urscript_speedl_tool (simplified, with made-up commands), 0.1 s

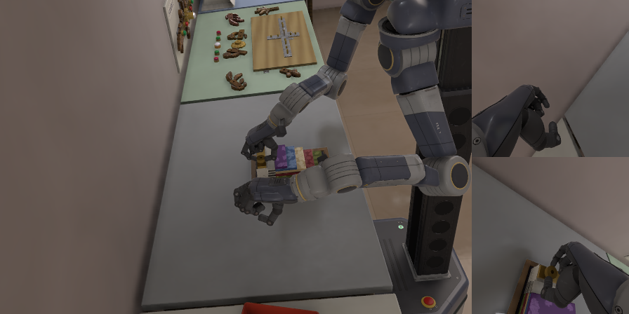R -45 881 1140, 0 100 0, -98 0 22, 12, tips 17 28 106, 17 65 108, 7 45 63, -11 43 56, -22 42 51. L -72 752 775, -54 84 -9, 82 49 -30, 18, tips 17 -24 107, 17 -70 108, 6 -44 74, -10 -40 66, -21 -39 60. Base. Camera 944, -8 60 80, 99 14 0

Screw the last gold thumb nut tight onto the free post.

right: speedl(in_tool([0.000, 0.000, 0.000, -0.02, 0.02, 1.51]), a=5)
right: rq_move(255)
right: set_thumb([0.000, 0.000, 0.000])
right: set_index([0.000, 0.000, 0.000])
right: set_middle([0.000, 0.000, 0.000])
right: set_ring([0.000, 0.000, 0.000])
right: set_little([0.000, 0.000, 0.000])
left: speedl(in_tool([-0.003, 0.001, 0.003, 0.00, 0.00, 0.00]), a=5)
left: rq_move(206)
left: set_thumb([0.000, 0.000, 0.000])
left: set_index([0.000, 0.000, 0.000])
left: set_middle([0.000, 0.000, 0.000])
left: set_ring([0.000, 0.000, 0.000])
left: set_little([0.000, 0.000, 0.000])
set_base([0.000, 0.000, 0.00])
